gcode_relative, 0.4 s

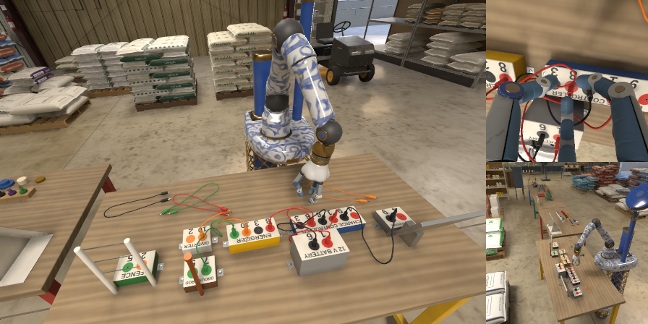R 474 8 133, 2 -15 -99, 39 91 -13, 29, tips 0 -22 147, 19 11 146, -20 12 147. Base. Camera 1004 -273 714, -80 8 -60, 14 99 -6

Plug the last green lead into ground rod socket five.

G91 G1 X-55.8 Y-92.8 Z-3.7 A-17.8 B3.9 C10.0 S29.1
